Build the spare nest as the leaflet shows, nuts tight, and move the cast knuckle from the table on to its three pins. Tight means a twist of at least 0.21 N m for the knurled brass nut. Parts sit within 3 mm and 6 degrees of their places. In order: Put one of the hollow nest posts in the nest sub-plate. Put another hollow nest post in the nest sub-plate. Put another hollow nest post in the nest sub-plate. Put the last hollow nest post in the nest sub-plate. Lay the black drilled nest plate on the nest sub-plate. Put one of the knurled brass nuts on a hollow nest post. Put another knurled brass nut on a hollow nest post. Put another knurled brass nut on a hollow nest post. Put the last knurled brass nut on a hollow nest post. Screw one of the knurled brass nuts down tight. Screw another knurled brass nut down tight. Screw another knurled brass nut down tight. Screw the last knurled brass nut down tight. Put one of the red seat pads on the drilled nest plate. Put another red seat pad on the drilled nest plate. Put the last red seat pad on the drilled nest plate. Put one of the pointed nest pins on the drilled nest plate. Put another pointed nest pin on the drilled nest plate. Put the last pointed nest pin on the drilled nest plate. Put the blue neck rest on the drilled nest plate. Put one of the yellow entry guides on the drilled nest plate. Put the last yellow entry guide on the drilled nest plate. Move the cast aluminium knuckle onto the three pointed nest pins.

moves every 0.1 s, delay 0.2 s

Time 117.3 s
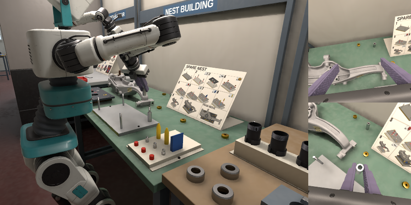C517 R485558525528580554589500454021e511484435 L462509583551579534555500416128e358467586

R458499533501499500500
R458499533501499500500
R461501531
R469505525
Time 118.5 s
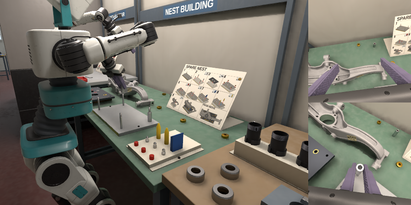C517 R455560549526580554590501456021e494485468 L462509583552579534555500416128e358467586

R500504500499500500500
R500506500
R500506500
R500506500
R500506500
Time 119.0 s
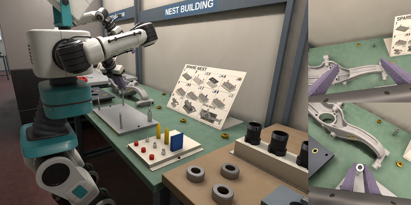C517 R455562549526580554590500456021e494487469 L462509583552579534555500416128e358467586

R500504500
hold
hold
hold
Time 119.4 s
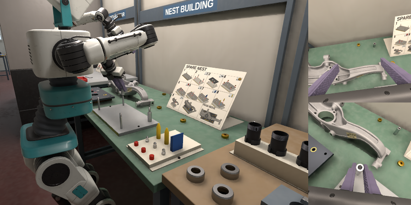C517 R455565549526580554590500456021e494488469 L462509583552579534555500416128e358467586

R500513500
R500527500
R500534500
R499533500
R499526500
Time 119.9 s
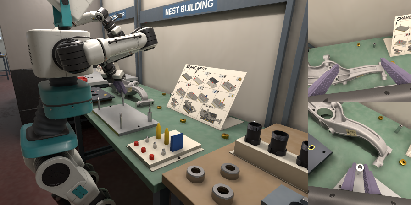C517 R455572549527580554590500456021e494494471 L462509583552579534555500416128e358467586

R500517500
R500508500
hold
R499502500500500500500
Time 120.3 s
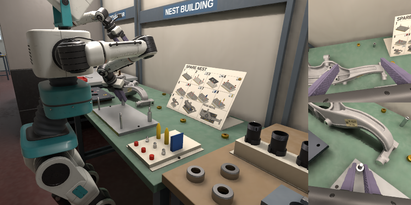C517 R455582549527580554590500456021e493499472 L462509583552579534555500416128e358467586

hold
hold
R500500500500500500500
hold
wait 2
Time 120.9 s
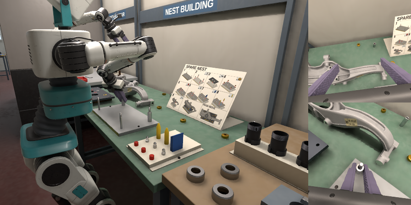C517 R455582549527580554590500456021e493499473 L462509583552579534555500416128e358467586

R500500500500500500529
hold
hold
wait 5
R500499500
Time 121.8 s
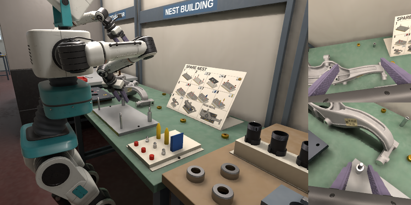C517 R455582549527580554590500456050e493499472 L462509583552579534555500416128e358467586

R497490494
R494478488
R493465487500501500500
R495456490500502500500e501472493
R498449494500502499500e499468492
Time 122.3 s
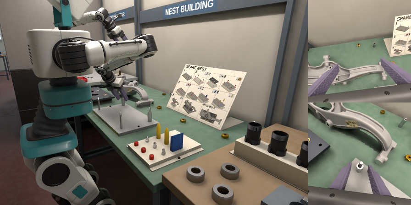C517 R453575545527580554589500455050e494494471 L462509583552579534555500416128e358467586

R500446498501503499500e497468492
R501445500501503499500
R502445500501503499500
R512451495501504499500
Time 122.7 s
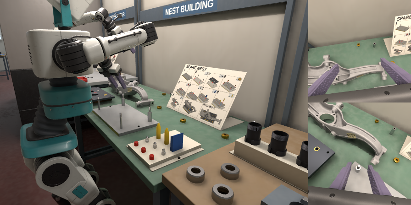C517 R452553543530579554588500452050e494480467 L462509583552579534555500416128e358467586

R526460488502504498500
R539476482502504498500
R547490478501504499500
R550499476501504499500
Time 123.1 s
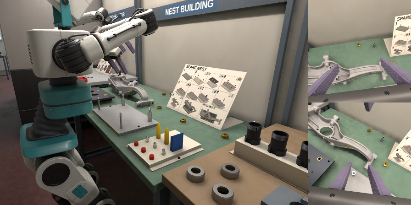C517 R462532539535576554585499447050e498473456 L462509583552579534555500416128e358467586

R551501475501503499500
R551500475501503498500e519508450
R551500475501504498500e514507451
R551500475501504499500e510510451
